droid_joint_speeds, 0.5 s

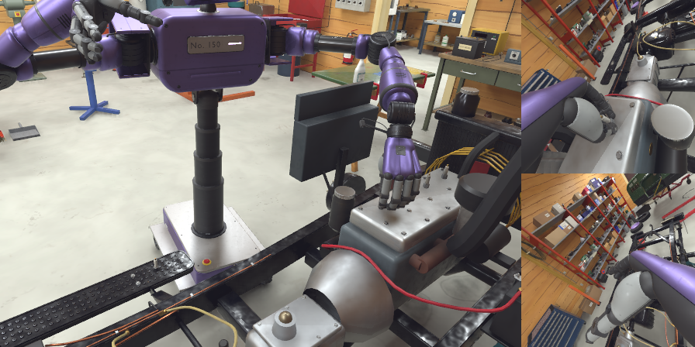R joints 74 75 -22 145 57 -98 148, 623 -460 1492, 85 45 -27, 43 -89 -14, 168, tips 26 -19 216, 37 182 218, 7 183 219, -22 184 213, -49 181 180. L joints 98 45 -114 82 97 -33 0, 909 359 898, 0 0 -100, -82 57 0, 11, tips 25 -63 217, 37 -100 219, 6 -100 219, -22 -96 213, -48 -99 191. Torso joints 493. Camera 1799 -674 1677, -77 43 -47, 46 88 5

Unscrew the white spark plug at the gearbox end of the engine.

[0.02, 0.00, -0.01, -0.01, 0.01, -0.01, 0.00, 0.00, 0.000, 0.000, 0.000, 0.000, 0.000, 0.000, 0.000, 0.000, 0.000, 0.000, 0.000, 0.000, 0.000, 0.000, 0.000, 0.14, -0.06, -0.18, 0.22, -0.89, -0.14, 1.52, 1.00, 0.000, 0.000, 0.000, 0.000, 0.000, 0.000, 0.000, 0.000, 0.000, 0.000, 0.000, 0.000, 0.000, 0.000, 0.000, -0.004]
